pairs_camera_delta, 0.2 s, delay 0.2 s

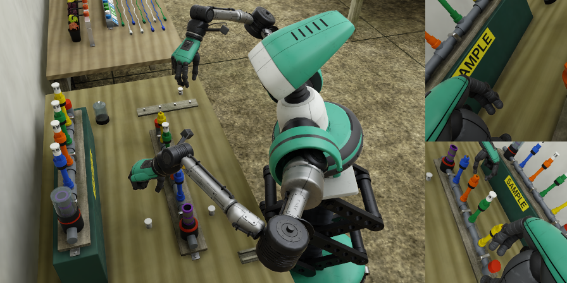R -79 -209 1387, 1 78 62, -55 52 -65, 36, tips 15 21 125, 24 72 125, 6 72 125, -10 40 66, -22 39 60. L -184 129 1187, -3 70 72, 93 28 -23, 36, tips 15 -21 124, 23 -73 125, 6 -72 126, -10 -41 66, -22 -39 59. Base. Camera 1001, -1 -75 -67

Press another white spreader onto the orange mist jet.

R: position x=+0 y=+1 z=+1 rotation rx=+0.0 ry=+0.0 rz=-0.1 grip=+1 thumb thumb_x=+0 thumb_y=+0 thumb_z=-1 index index_x=+0 index_y=+0 index_z=+0 middle middle_x=+0 middle_y=+0 middle_z=+0 little little_x=+0 little_y=+0 little_z=+0 | L: position x=-8 y=+72 z=+0 rotation rx=-2.8 ry=+8.2 rz=+7.9 grip=-1 thumb thumb_x=+0 thumb_y=+0 thumb_z=+0 index index_x=+0 index_y=+0 index_z=+0 middle middle_x=+1 middle_y=-1 middle_z=+0 ring ring_x=+0 ring_y=+0 ring_z=+0 little little_x=+0 little_y=+0 little_z=+0 | base forward=+0 left=+0 turn_left=+0.0
